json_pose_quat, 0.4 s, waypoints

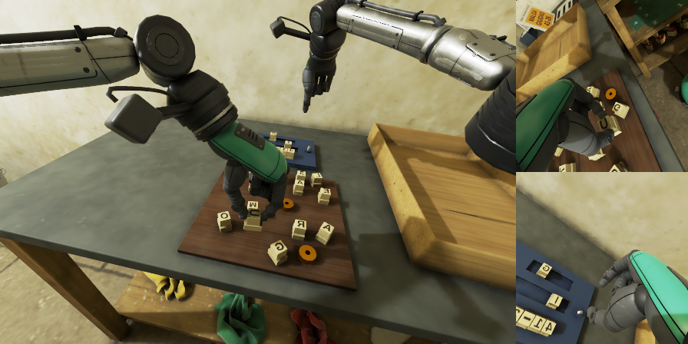R 792 -258 162, -1 -2 -100, 92 -40 0, 20, tips 16 22 124, 15 71 126, 7 43 74, -10 41 66, -22 39 60. L 464 -63 101, -1 1 -100, 24 97 0, 6, tips 15 -31 124, 16 -61 125, 6 -45 63, -10 -43 56, -22 -42 51. Base. Head -10 14. Camera 260 -17 327, 79 -18 -58, -17 -98 7
{"right": {"position": [0.792, -0.258, 0.162], "rotation": [0.004, 0.837, 0.548, -0.010], "gripper": 0.020, "thumb": [0.016, 0.022, 0.124], "index": [0.015, 0.071, 0.126], "middle": [0.007, 0.043, 0.074], "ring": [-0.010, 0.041, 0.066], "little": [-0.022, 0.039, 0.060]}, "left": {"position": [0.464, -0.063, 0.101], "rotation": [0.003, -0.123, -0.992, -0.003], "gripper": 0.006, "thumb": [0.015, -0.031, 0.124], "index": [0.016, -0.061, 0.125], "middle": [0.006, -0.045, 0.063], "ring": [-0.010, -0.043, 0.056], "little": [-0.022, -0.042, 0.051]}, "base": [0.000, 0.000, 0.000], "head": [-0.182, 0.248]}

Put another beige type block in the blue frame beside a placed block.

{"right": {"position": [0.792, -0.257, 0.162], "little": [-0.021, 0.039, 0.060]}, "left": {"position": [0.464, -0.062, 0.101], "gripper": 0.000, "thumb": [0.017, -0.050, 0.117], "index": [0.018, -0.043, 0.118], "middle": [0.006, -0.045, 0.062], "ring": [-0.011, -0.044, 0.055]}, "base": [0.011, 0.053, -0.166]}
